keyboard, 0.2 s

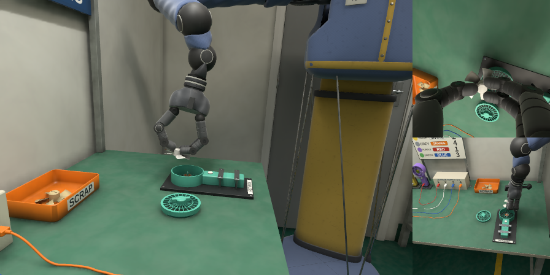R -70 218 691, -22 96 -16, 97 23 8, 9, tips 0 -17 159, 15 13 160, -15 15 161. Base. Camera 304, 1 25 97, 100 -5 0

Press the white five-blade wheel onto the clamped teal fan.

> d16 f6 s10 i5 q6 l5 x9
